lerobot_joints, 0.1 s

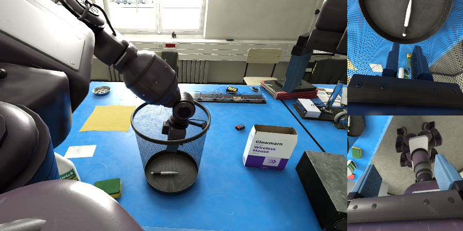R joints 107 29 -57 102 -74 105 -81, 450 84 529, 0 0 -100, 0 -100 0, 94. L joints 91 81 -119 105 91 -57 -3, 494 447 160, -15 14 -98, -67 -75 0, 22. Torso joints 240. Camera 158 65 640, 55 61 -57, 74 -67 0
{"right_j1.pos": 107.0, "right_j2.pos": 29.0, "right_j3.pos": -56.9, "right_j4.pos": 101.6, "right_j5.pos": -74.1, "right_j6.pos": 104.7, "right_j7.pos": -81.1, "right_grip.pos": 100, "left_j1.pos": 90.8, "left_j2.pos": 81.0, "left_j3.pos": -119.3, "left_j4.pos": 105.2, "left_j5.pos": 91.3, "left_j6.pos": -57.4, "left_j7.pos": -2.9, "left_grip.pos": 24, "t1.pos": 240.2}

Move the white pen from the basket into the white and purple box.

{"right_j1.pos": 107.1, "right_j2.pos": 29.1, "right_j3.pos": -56.9, "right_j4.pos": 101.8, "right_j5.pos": -74.1, "right_j6.pos": 104.7, "right_j7.pos": -81.0, "right_grip.pos": 100, "left_j1.pos": 85.3, "left_j2.pos": 76.4, "left_j3.pos": -119.5, "left_j4.pos": 100.3, "left_j5.pos": 90.0, "left_j6.pos": -55.0, "left_j7.pos": -1.5, "left_grip.pos": 29, "t1.pos": 240.0}
